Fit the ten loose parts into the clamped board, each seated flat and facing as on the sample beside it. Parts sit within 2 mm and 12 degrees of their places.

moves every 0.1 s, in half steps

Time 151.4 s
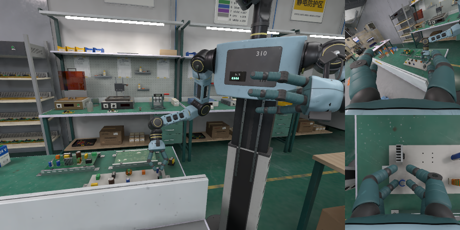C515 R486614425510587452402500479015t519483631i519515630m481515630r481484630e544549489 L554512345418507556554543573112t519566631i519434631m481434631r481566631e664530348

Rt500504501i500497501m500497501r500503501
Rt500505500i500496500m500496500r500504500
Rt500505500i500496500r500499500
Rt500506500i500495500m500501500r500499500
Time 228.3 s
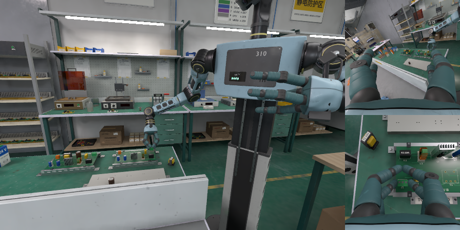C515 R472609474513580441402500479000t519492629i519507628m481518630r481483631e533532514 L554512345418507556554543573112t519566631i519434631m481434631r481566631e664530348

Rt500499500i500501500m500495498r500506498
Rt500503498i500495498m500490496r500511496
Rt500505498i500493497m500488496r500512495
Ri500494498r500512496
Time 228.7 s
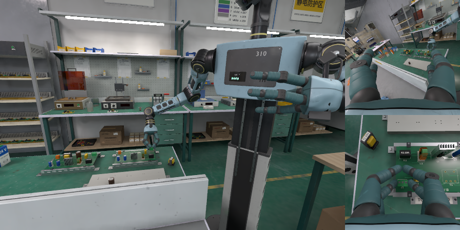C515 R472609474513580441402500479000t519492628i519506627m481518630r481483630e533532514 L554512345418507556554543573112t519566631i519434631m481434631r481566631e664530348

R502498500
Rt500497501i500505502m500497499r500503499
Rt500497502m500497500
hold
Rt500501500i500498500m500492498r500508498
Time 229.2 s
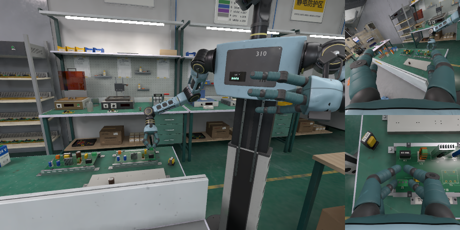C515 R472609474513580441402500479003t519490630i519510629m481519631r481482631e533532514 L554512345418507556554543573112t519566631i519434631m481434631r481566631e664530348

Rt500505498i500493497m500488496r500512496
hold
R502502502m500488496
R502504502t500499500i500501500m500492497r500507497
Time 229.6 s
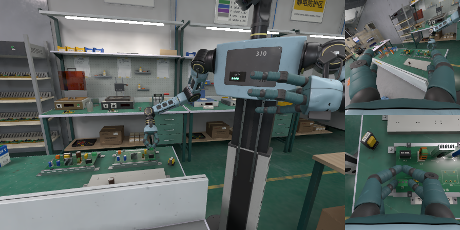C515 R472609474513580441402500479000t519493629i519506628m481518631r481483630e533532514 L554512345418507556554543573112t519566631i519434631m481434631r481566631e664530348

Rt500496501i500505502m500497499r500503499
R502504500
R502506500t500499501i500502501m500495499r500505499
R502506500t500504499i500495498m500489497r500511497
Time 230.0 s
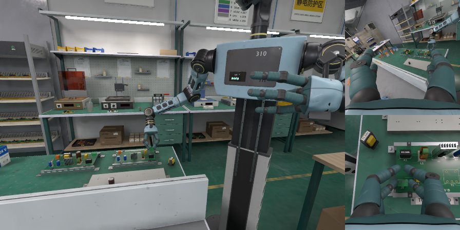C515 R472610474513580441402500479004t519489630i519510629m481519631r481482631e533533513 L554512345418507556554543573112t519566631i519434631m481434631r481566631e664530348

Rt500505498i500492497m500488496r500512496
Ri500493497
hold
Rt500497501i500505502m500497499r500503499
hold
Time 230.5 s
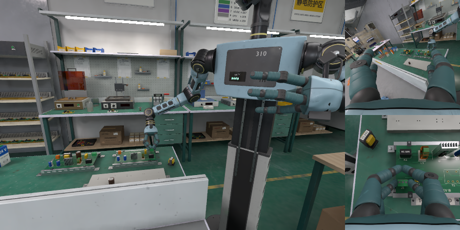C515 R472611474513580441402500479000t519492629i519506628m481518631r481483631e533533513 L554512345418507556554543573112t519566631i519434631m481434631r481566631e664530348

Rt500497501
R502502502t500502499i500498499m500491497r500509497
R502506502t500505498i500493497m500488496r500512496
Rt500503498i500494497m500489496r500511496
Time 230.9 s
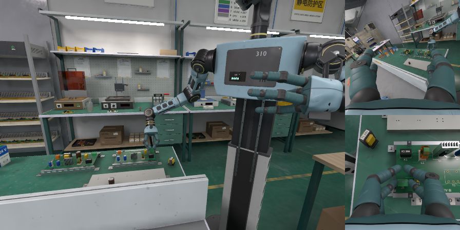C515 R472611474513580441402500479000t519492629i519508628m481518631r481483631e533533513 L554512345418507556554543573112t519566631i519434631m481434631r481566631e664530348

R500504500t500494501i500504500m500496498r500503498
Rt500486503i500515503m500503500r500496500
Rt500484503i500518504m500506501r500493501
R502500502i500514503m500506501r500493501
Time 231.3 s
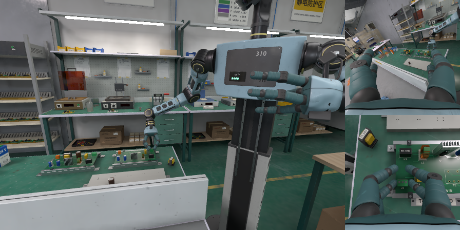C515 R472612474513580441402500479013t519484630i519513629m481519630r481481630e533533513 L554512345418507556554543573112t519566631i519434631m481434631r481566631e664530348

hold
Rm500502500r500498500
hold
hold
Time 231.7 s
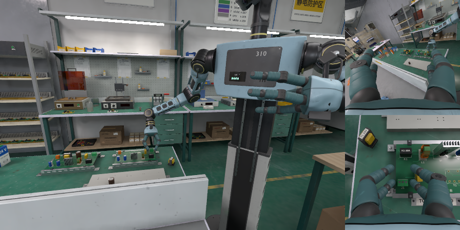C515 R472612474513580441402500479031t519476631i519523631m481524631r481476631e533533513 L554512345418507556554543573112t519566631i519434631m481434631r481566631e664530348

hold
R502496500
R502490500
R502478500
R500466500
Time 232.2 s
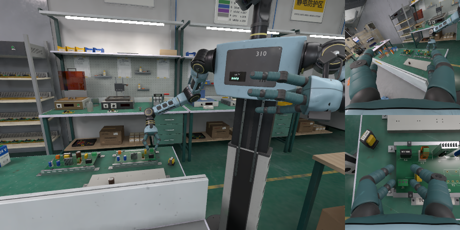C515 R472610474513580441402500479032t519476631i519524631m481524631r481476631e533533513 L554512345418507556554543573112t519566631i519434631m481434631r481566631e664530348

R509460492500504502500
R523462482502510502500
R545470462506520501500t500493500i500507500m500507500r500493500e563480516
R566480445510530500500e588484506
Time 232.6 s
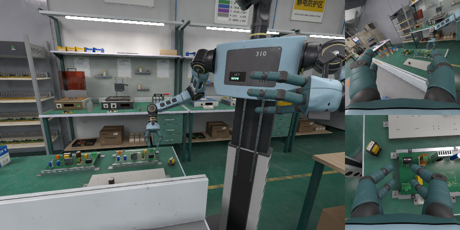C515 R475604471509581442401500484033t519475631i519524631m481525631r481475631e539530516 L554512345418507556554543573112t519566631i519434631m481434631r481566631e664530348

R584492428512538500500i500507500e613502482
R594502418512544500500e625510462
R594512416512544500500e620512450
R588520419512544500500
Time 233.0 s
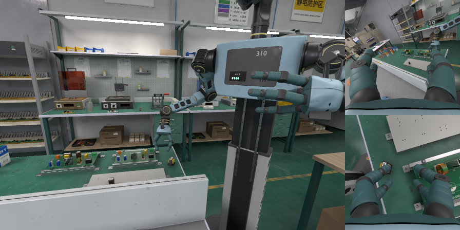C515 R491605457494586449401500511046t519469631i519531631m481531631r481469631e559530511 L554512345418507556554543573112t519566631i519434631m481434631r481566631e664530348

R576524431512538498500
R558520446508530499500
R539514463506520497500
R521508482
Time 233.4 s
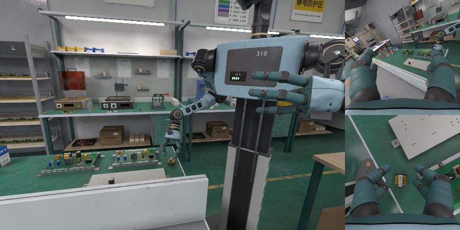C515 R500608448487588455404500527046t519469631i519531631m481531631r481469631e572531502 L554512345418507556554543573112t519566631i519434631m481434631r481566631e664530348

hold
R502502500500500500500
hold
hold
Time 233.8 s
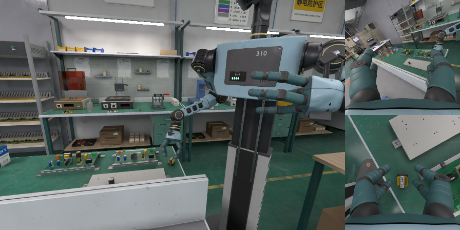C515 R501609447487589456404500529046t519469631i519531631m481531631r481469631e573532501 L554512345418507556554543573112t519566631i519434631m481434631r481566631e664530348

R500508502500502500500t500505500i500496500m500496500r500504500
R502516502500504500500t500504499i500494499m500495499r500505499
R502524500t500504500i500496500m500496500r500504500
R500526502t500503499i500495499m500495499r500505499
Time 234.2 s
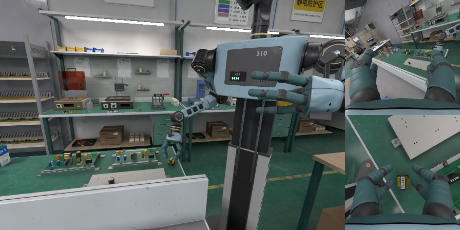C515 R501611447486589456405500531037t519473631i519527631m481527631r481473631e573532500 L554512345418507556554543573112t519566631i519434631m481434631r481566631e664530348

R500524502500502500500t500499500i500499500m500500501r500500501
R498522502t500503499i500494499m500495499r500505499
R500516502t500504500i500496500m500496500r500504500
R500510502t500511500i500490500m500490500r500510500
